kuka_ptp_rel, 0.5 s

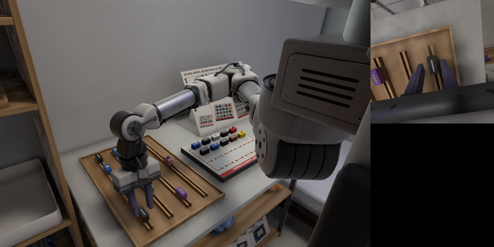R joints 40 92 -99 134 -83 81 -88, 505 157 55, -20 1 -98, -1 100 1, 32. Torso joints 599. Base. Camera 96 345 522, 70 -56 -45, -61 -79 2

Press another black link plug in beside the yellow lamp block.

PTP_REL {A1 -0.26, A2 -0.87, A3 -2.02, A4 -0.40, A5 -1.92, A6 -0.89, A7 -0.10}
GRIP(0.0)
